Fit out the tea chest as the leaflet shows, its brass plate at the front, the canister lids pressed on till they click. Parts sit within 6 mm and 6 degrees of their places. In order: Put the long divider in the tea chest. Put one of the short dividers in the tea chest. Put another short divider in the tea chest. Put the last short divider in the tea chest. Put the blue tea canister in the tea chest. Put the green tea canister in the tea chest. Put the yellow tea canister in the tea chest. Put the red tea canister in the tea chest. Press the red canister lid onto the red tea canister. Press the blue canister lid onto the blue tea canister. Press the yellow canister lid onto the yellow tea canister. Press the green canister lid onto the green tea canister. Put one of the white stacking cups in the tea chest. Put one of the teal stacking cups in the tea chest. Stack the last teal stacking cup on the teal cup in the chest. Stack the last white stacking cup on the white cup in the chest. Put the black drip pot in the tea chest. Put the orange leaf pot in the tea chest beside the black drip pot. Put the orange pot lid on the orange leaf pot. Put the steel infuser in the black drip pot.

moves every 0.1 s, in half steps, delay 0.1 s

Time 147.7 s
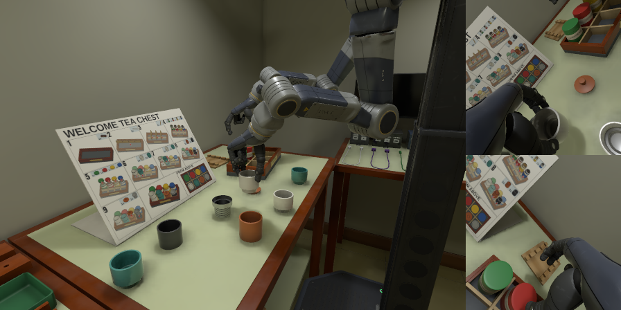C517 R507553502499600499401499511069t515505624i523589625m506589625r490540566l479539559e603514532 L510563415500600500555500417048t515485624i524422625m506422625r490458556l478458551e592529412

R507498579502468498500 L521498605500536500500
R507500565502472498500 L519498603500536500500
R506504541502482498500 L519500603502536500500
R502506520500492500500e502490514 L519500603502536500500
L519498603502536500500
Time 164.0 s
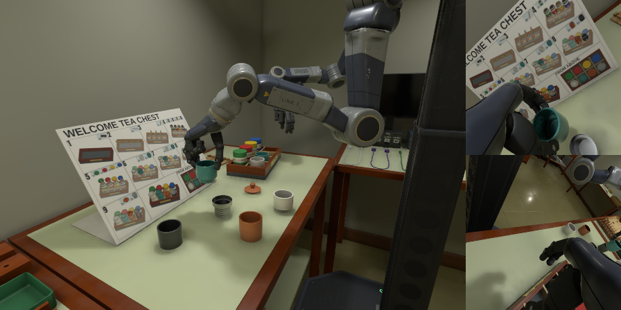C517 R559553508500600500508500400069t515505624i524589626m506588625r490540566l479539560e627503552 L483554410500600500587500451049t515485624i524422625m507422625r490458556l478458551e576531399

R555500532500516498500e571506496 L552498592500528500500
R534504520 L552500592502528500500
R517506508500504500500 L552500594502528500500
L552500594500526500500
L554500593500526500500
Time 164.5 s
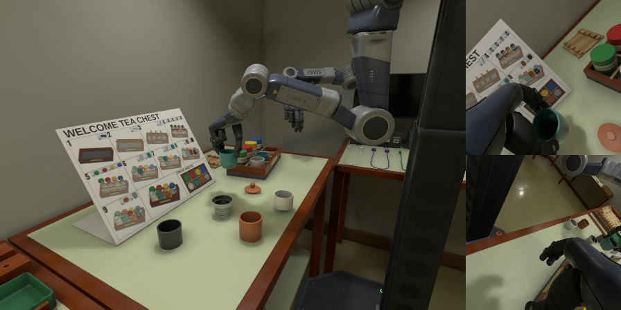C517 R567554513500600500500500400069t515505624i524589626m506588625r490540566l479539560e638504550 L499554439500600500570500428049t515485624i524422625m507422625r490458556l478458551e585531402

R500500500 L554498593502528500500
L552498592502528498500
L552498592500526498500
L552498592500526500500
L554498593502528500500
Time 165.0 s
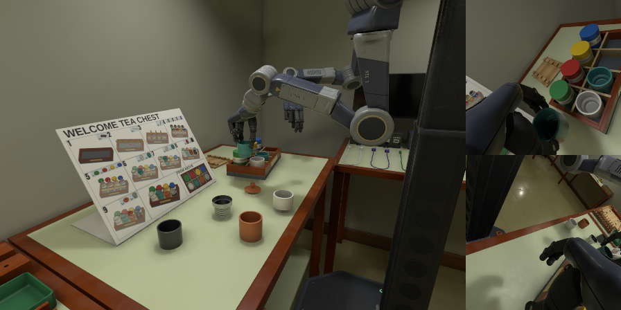C517 R567554514500600500500500400069t515505624i524589626m506588625r490540566l479539560e638504550 L512554462500600499551499414049t515485624i524422625m507422625r490458556l478458551e583531400

L554498593502528500500
L552498590502526500500
L551502586502526500500e428496492
L540512571502522500500e438494495
L527524547500514500500
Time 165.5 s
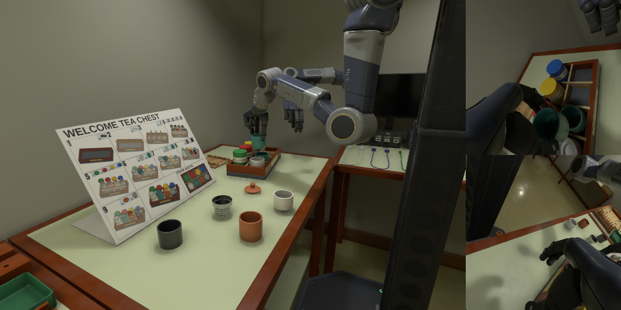C517 R567554514500600500500500400069t515505624i524589626m506588625r490540566l479539560e638504550 L525556486500600500529500404049t515485624i524422625m507422625r490458556l478458551e568530398

L517524526
L505518507502502500500
L502508498
hold
hold
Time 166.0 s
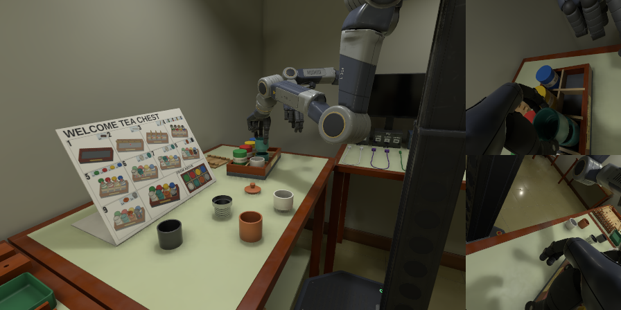C517 R567554514500600500500500400069t515505624i524589626m506588625r490540566l479539560e638504550 L527560490500600500526500403049t515485624i524422625m507422625r490458556l478458551e567530399

hold
hold
hold
R500498496 L501500494
hold
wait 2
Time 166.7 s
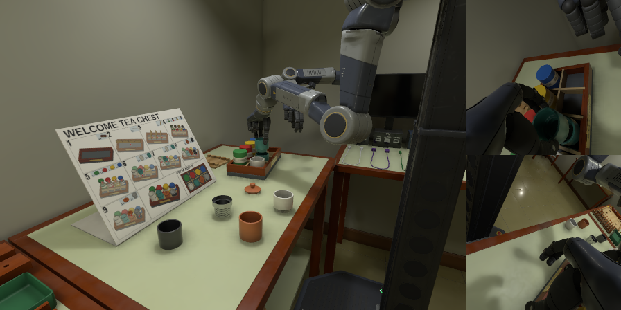C517 R567554513500600500500500400069t515505624i524589626m506588625r490540566l479539560e638504550 L527560489500600500526500403049t515485624i524422625m507422625r490458556l478458551e568530398

L502506500
L504514502
L504518500
L504518498
L502518498
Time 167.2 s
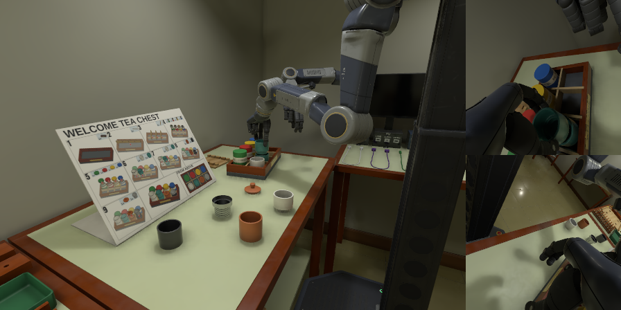C517 R566554513500600500500500400069t515505624i524589626m506588625r490540566l479539560e638504550 L528564490500600500526500403049t515485624i524422625m507422625r490458556l478458551e569530398

L500514498
L500508498
hold
hold
Lt502482497i499509499m500510498r500499500
L500498498t501494500i499503500m500503500
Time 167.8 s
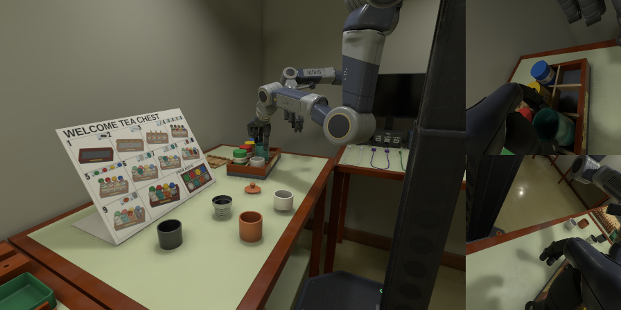C517 R566554513500600500500500400069t515505624i524589626m506588625r490540566l479539560e638504550 L528566490500600500526500403049t515486624i524422625m507422625r490458556l478458551e570531398

L500496498t500501500i500499500m500499500r500501500
Lt500502500i500498500m500498500r500501500
R499500490 Lt500502500i500497500m500497500
R496500479 L502496498t500503500i500496500m500496500
R490500461 L502490496t500504500i500495500m500496500r500500503l500501504
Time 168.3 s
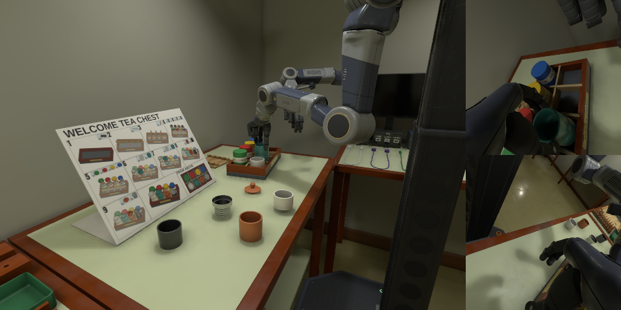C517 R566554511500600500499500400069t515505624i524589626m506588625r490540566l479539560e637505550 L528565490500600500526500403058t516490624i524418625m507417626r490458556l478458551e570531398

R484502442 L499482494m500497500r500501504l500501503
R476504423 L492466481500498500500t499505500i500494500m500495500r500501507l501502506
R472504408e447514488 L482456464500494500500l500501503
R471502400 L467468438500490498500r500501504l500500503
R471502398 L455484417500486498500r500500502l500500502
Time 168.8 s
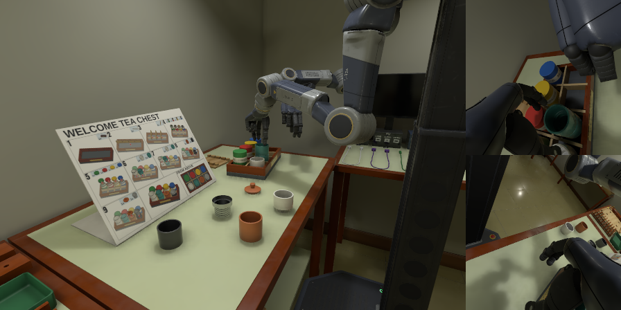C517 R558555488500600500500500400069t515505624i524589626m506588625r490540566l479539560e625509547 L522557480500600501531500405069t515495624i524411625m507412625r490460564l478460557e573531398

R471504398 L450496406500486500500r500500502
R471506400 L448500404498486500500
R469504400e427504468 L446500406498484500500l501500501
R469504400 L446500406498484500500
R469504402 L448500404500486500500
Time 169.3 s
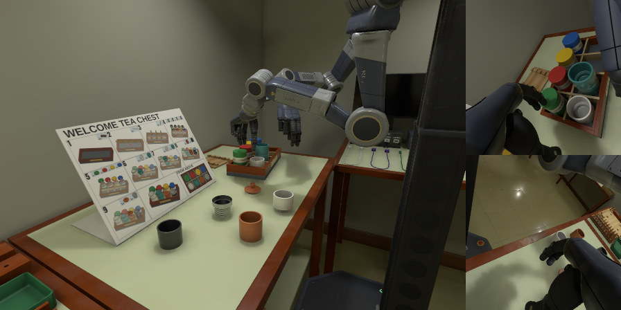C517 R550556461501600500500500400069t515505624i524589626m506588625r490540566l479539560e606511538 L507557454501600500545500411069t515496624i524411625m507412625r490460566l479460559e582531400

R471504400 L448500406500486500500
R471504400 L448500406498484500500
R469504402e428486444 L448498406498484502500
R469504402e428480440 L448498406500486502500
R469504402e435480432 L448498406500486500500
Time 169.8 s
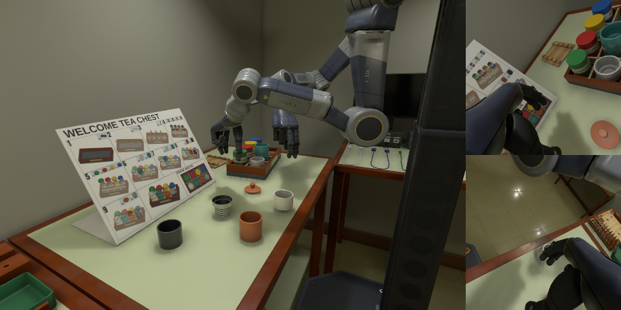C517 R542558436501600501500501400069t515505624i524589626m506588625r490540566l479539560e586509522 L493557431500600500556500417069t515496624i524411625m507412625r490460566l479460559e577531399

R469504402e442480425 L448500406500484500500
R470506404e448478420 L448500406500484500500
R472520410e459482417 L450498406498484500500e458492463
R475536421 L450498408498484500500
R484548448 L450498408500486502500
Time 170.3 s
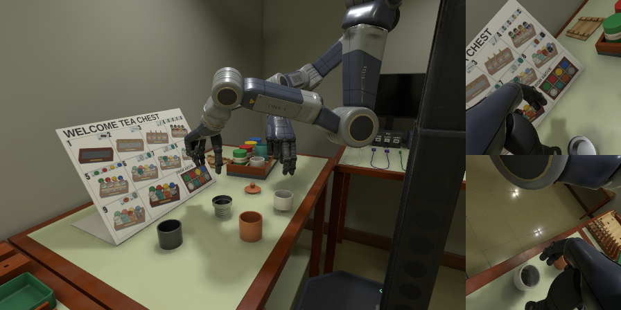C517 R534563411501600501500501400069t515505624i524589626m506588625r490540566l479539560e573504500 L478557405501600500567500426069t515496624i524411625m507412625r490460566l479460559e566529391

R491552475 L450498408500486502500
R496540496 L450498408500484500500
R500522502 L450504410498484500500
L455524417498484502500
R502502500 L462546427500486502500
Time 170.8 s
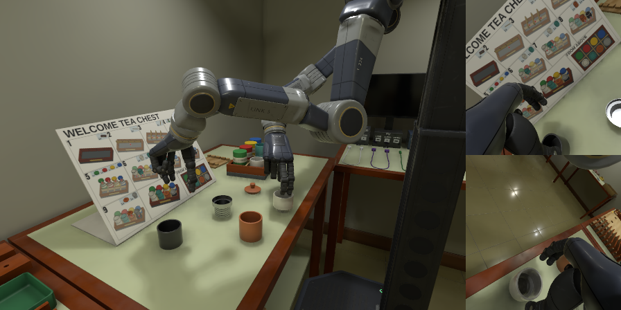C517 R532572407500600500500500400069t515505624i524589626m506588625r490540566l479539560e574505494 L464560380501600500577500436069t515496624i524411625m507412625r490460566l479460559e554524381

L475558451500492502500
L489558477
L499544494
L502522500
L504508502
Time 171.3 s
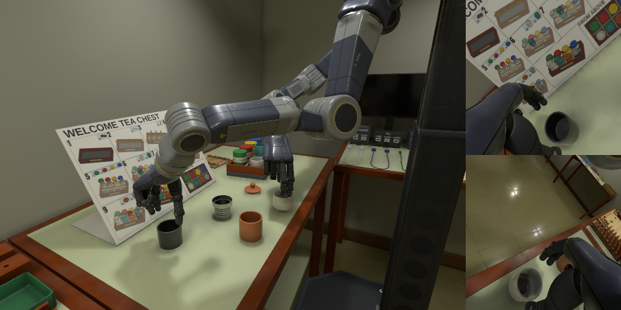C517 R532572407500600500500500400069t515505624i524589626m506588625r490540566l479539560e574505494 L460573373500600501579500439069t515496624i524411625m507412625r490460566l479460559e551522380

hold
hold
hold
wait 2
R504498504 L504496504
hold
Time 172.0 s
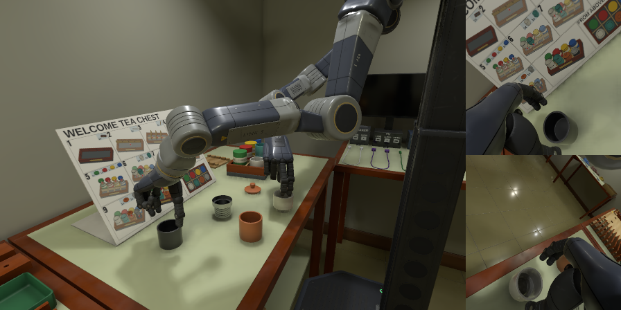C517 R532572407500600500500500400069t515505624i524589626m506588625r490540566l479539560e574505494 L460573373500600500579500439069t515496624i524411625m507412625r490460566l479460559e551522380

hold
R504498500
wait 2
R504506502
R506514503t500503500i500498500m500498500
R506524503t500505500i500499500l500500499
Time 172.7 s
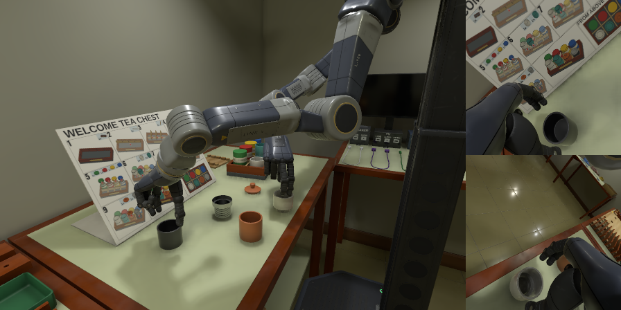C517 R533573408500600500500500400069t515505624i524589626m506588625r490540566l479539560e575506494 L460573373500600500579500439069t515496624i524411625m507412625r490460566l479460559e551522380

R506530501t500502500m500498500
R506528501t500505500i500496500m500495500
R504520502
Rt500504500i500496500m500495500l500500501
R502500500t500504500i500496500m500495500 L504498502
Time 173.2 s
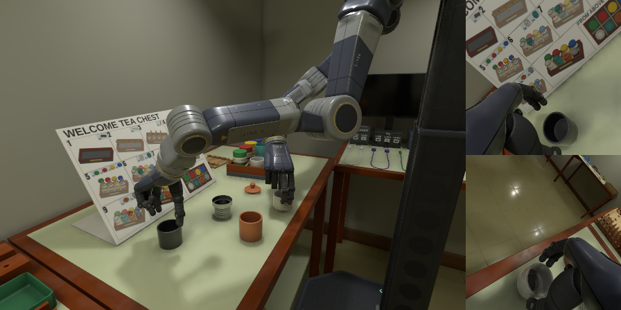C517 R533580408500600500500500400057t515511624i524584626m506583625r490540566l479539559e576508492 L460573373500600500579500439069t515496624i524411625m507412625r490460566l479460559e551522380

Rt500504500i500496500m500495500
Rt500504500i500495500m500495500
Rt500499500i500495500m500501500
Ri500495500
Rt500508499i499497499m500496499l501500499
Rt501519498i499494499m500491499r500500497l501500497
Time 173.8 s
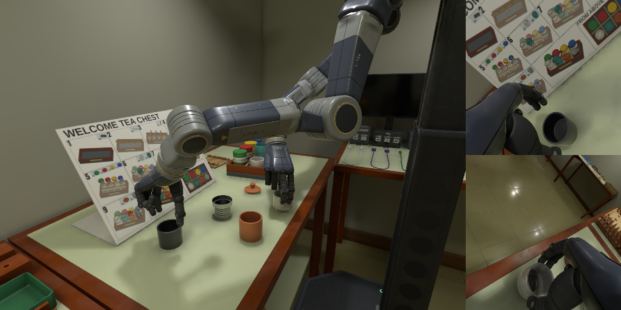C517 R533580408500600500500500400052t515511625i524578626m506580625r490540566l478539560e576508492 L460573374500600500579500439069t515496624i524411625m507412625r490460566l479460559e551523380

Rt502526495i499490498m500488497
Rt501524496r500500497l501500497
Rt501524495i499487498m500487497r500500497l501500497
R504490500r500500497
R504480502r500500497l500500498
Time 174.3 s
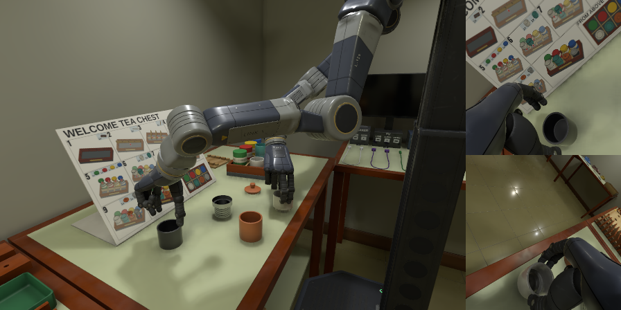C517 R533579408500600500500500400048t515515624i524578625m506578625r490540561l480539555e576508493 L460573374500600500579500439069t515496624i524411625m507412625r490460566l479460559e551523380

R501458506500498500500i498488498r500500497l500500498e488486519
R500438514e485482529
R497432526500504500500r500501498l500501498e490486539
R496436538500510500500e497490546
R495450548500520500500e506498553
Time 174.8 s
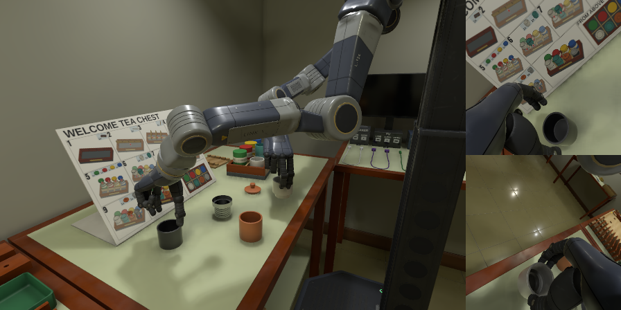C517 R532566412500600500498500400048t515515624i524578625m506578625r491540558l479540552e574505502 L460573374500600500579500439069t515496624i524411625m507412625r490460566l479460559e551522380

R492464553500532500500r499501499l500501499
R491478561500536498500
R490486569500538498500
R489494577500538500500r500502499l500501499
R487496581500538500500
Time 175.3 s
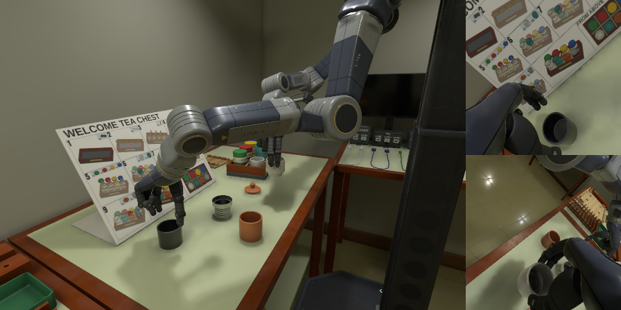C517 R529559428500600500468500405048t515515624i524578625m506578625r490541557l478541551e583509518 L460573374500600500579500439069t515496624i524411625m507412625r490460566l479460559e551522380

R485498581500538500500
R487500581502538500500e544514537
R487500583502538500500e543512533
R487498583502536500500
R487498583500536500500
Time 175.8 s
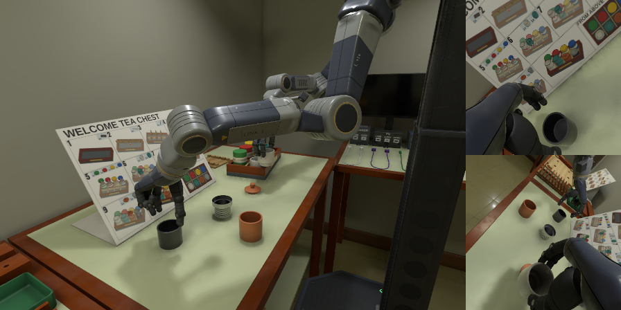C517 R525559451500600500436500423048t515515624i524578625m506578625r490543556l478542550e597514527 L460573374500600500579500439069t515496624i524411625m507412625r490460566l479460559e551522380

R487498583500538500500
R487498577502536500500
R488500569502532500500
R493502547500522500500
R499506524500510500500
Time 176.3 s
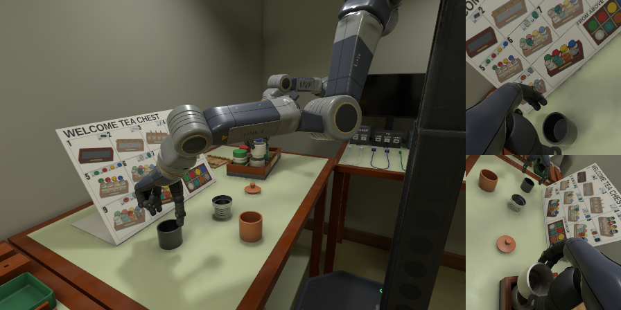C517 R521559471500600500415500448048t515515624i524578625m506578625r490543556l478542550e607518529 L460573374500600500579500439069t515496624i524411625m507412625r490460566l479460559e551522380

R501504508
hold
R502498500502500500500
hold
hold
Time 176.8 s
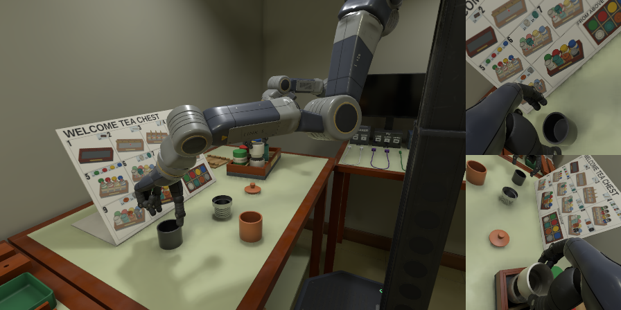C517 R520560473500600501413500450048t515515624i524578625m506578625r490543556l478542550e607518529 L460573374500600500579500439069t515496624i524411625m507412625r490460566l479460559e551522380

R506506503 L504506500
R508514505 L504514502t500497500i500503500m500502500
R506518503 L504522502t501494500m499503499
R504518500e504500500 L504526502t500497500m500503500
R504518500e502500500 L504522500t500496500i500505500m500505500
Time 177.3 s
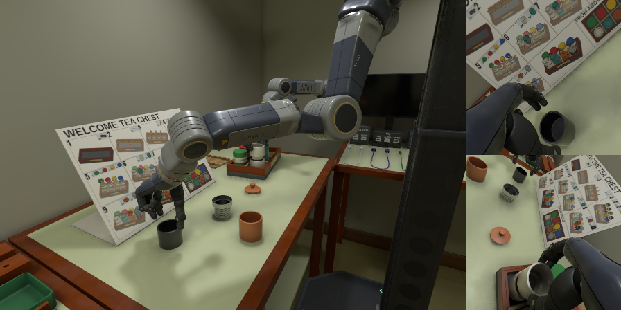C517 R521563474500600501413500450048t515515624i524578625m506578625r490543556l478542550e609519528 L460577374500600500579500439063t515492624i524414625m506414625r490460566l479460559e551522381

R504514502e502502500 L504514500t500496500m500505500
R502508500e500502500 L504506500t500496500i500505500m500505500
L504502502498500500500t500496500i500505500m500505500
L502498500t500496500i500505500m500505500
L502498500t500501500i500505500m500499500
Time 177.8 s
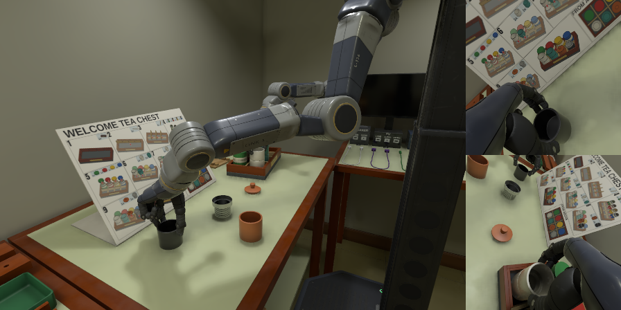C517 R521566474500600501413500450048t515515624i524578625m506578625r490543556l478542550e609519528 L460580374500600500579500439052t515488625i524421626m506420625r490460566l479460559e551523381

Lt500496500i499502500m500502500
Lt501486498i499505499m500506498r500500498l500500498
Lt501477497i499509499m500510498r500500497
Lt501476495i499511498m500511497r500500497l501500497
Lt501476495i499513498m499512497r500500497
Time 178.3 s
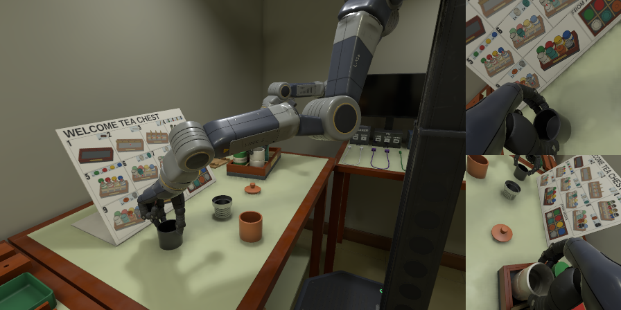C517 R521566474500600501413500450048t515515624i524578625m506578625r490543556l478542550e609519528 L460580374500600500579499439049t515486624i524422625m507421625r490460563l479460557e551523381

Lm499513497r500500497l501500498
Rt502518497i499491499m500490498 L502496500r500500497l500500498
Rt501506500i500497500m500497500 L502488500r500500497l500500498
R504498500t500499500i500501500m500501500 L502476500
Rt500498500i500502500m500502500 L504454502r500499497l500499498
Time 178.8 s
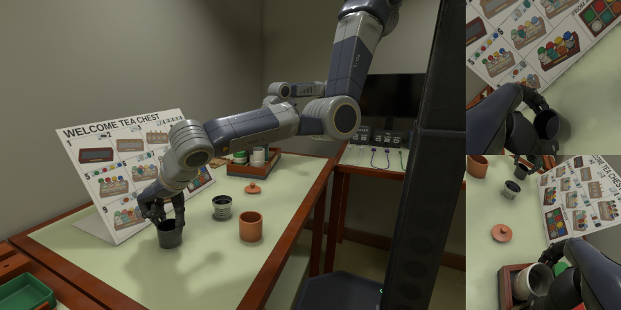C517 R521566474500600501413500450051t516512624i524579625m506579625r490543556l478542550e609519528 L460577374500600500579499439049t515486624i524423625m506422625r490460559l479460554e551523381

R504498500t500498500i500503500m500503500 L504432502e503498490
Rt500497500i500504500m500504500 L507412509e503496488
R502496500t500496500i500504500m500505500r500500503l500499503 L512400517r500499499l500499499
R502490502t499497500m500503500r500499504 L524404539500506500500
R504480504r500498507l501498506 L534420560502510500500
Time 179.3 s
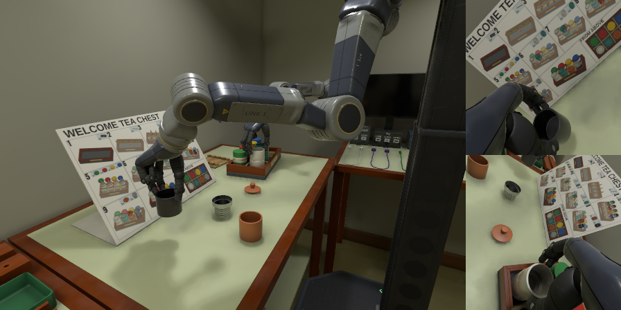C517 R521565474500600501414500450060t515508624i524584625m506584625r490542558l478541553e609519529 L463555378500600499578500438049t515486624i524423625m506422625r490458557l478459552e553523380

R507460513r500499504l500499503 L543446581502516500500r499499499
R509444525500504500500t500505500i500496500m500496500r500499506l501499505 L550470592500520498500
R517448546500516500500t500512500i500488500m500488500 L554486596500520498500
R525464569500528500500t500512500i500488500m500488500e545508509 L556494599500518500500
R531480588500536500500t500511500i500495500m500495500l500500501e562514501 L556498599500518500500
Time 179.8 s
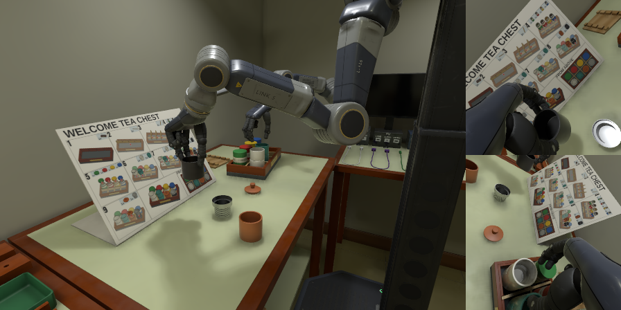C517 R524553483500600500408500460041t515518625i524574626m506574625r490540566l479539559e615519531 L476548402500600499567500426049t515486624i524423625m506422625r490458556l478458551e561528388

R533492598500538500500t500503500i500496500m500495500e569518492 L556498599502516500500
R535500602500538500500t500503500m500497500e568518485 L554498598502516500500
R535500604500538500500t500502499m500497499r500500499 L554498596500518498500
R535500604500536498500t501511498i499494499m500495498r500500498l500500498 L554498596500518498500
R535500604500536498500t500501500i500499500m501500500r499500500l501500500 L554498596500518500500
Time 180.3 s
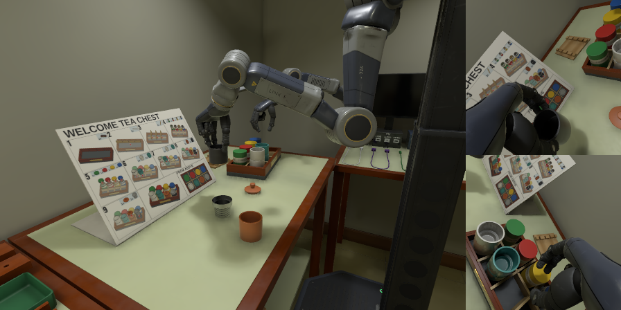C517 R533553511500600500400500495028t515526624i524569625m506569624r490540565l479539559e633523526 L490547429500600499554499416049t515486624i524423625m506422625r490458556l478458551e569530395

R535500604502538500500i500501500m500501501r500500501l500500501 L554498596502518500500
R535500604502538500500e531502489 L554498596502518500500
R535498604500538498500 L554498596500518500500
R535498604500538498500 L554498596500516500500
R533500604500538500500 L552500594502516500500
